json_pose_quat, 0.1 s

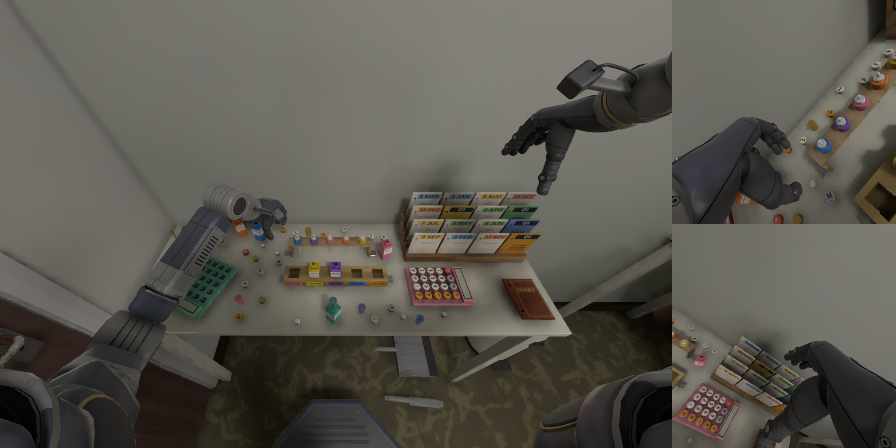R 484 -342 434, 0 0 -100, 100 0 0, 96, tips 15 -12 123, 21 106 124, 4 106 125, -13 107 122, -28 104 102. L 596 182 135, 0 -1 -100, -96 29 0, 49, tips 15 -15 124, 24 -78 125, 6 -78 125, -10 -41 65, -22 -39 59. Base. Head 0 48. Camera 113 -1 694, 67 0 -74, 0 -100 0
{"right": {"position": [0.484, -0.342, 0.434], "rotation": [0.002, -0.707, -0.707, -0.001], "gripper": 0.096, "thumb": [0.015, -0.012, 0.123], "index": [0.021, 0.106, 0.124], "middle": [0.004, 0.106, 0.125], "ring": [-0.013, 0.107, 0.122], "little": [-0.028, 0.104, 0.102]}, "left": {"position": [0.596, 0.182, 0.135], "rotation": [0.004, 0.594, -0.804, 0.003], "gripper": 0.049, "thumb": [0.015, -0.015, 0.124], "index": [0.024, -0.078, 0.125], "middle": [0.006, -0.078, 0.125], "ring": [-0.010, -0.041, 0.065], "little": [-0.022, -0.039, 0.059]}, "base": [0.000, 0.000, 0.000], "head": [0.001, 0.837]}

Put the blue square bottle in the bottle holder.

{"right": {"rotation": [0.001, -0.707, -0.707, 0.000]}, "left": {"position": [0.629, 0.222, 0.130], "rotation": [0.002, 0.587, -0.809, 0.001], "middle": [0.006, -0.079, 0.125], "ring": [-0.010, -0.040, 0.066]}, "head": [-0.001, 0.837]}
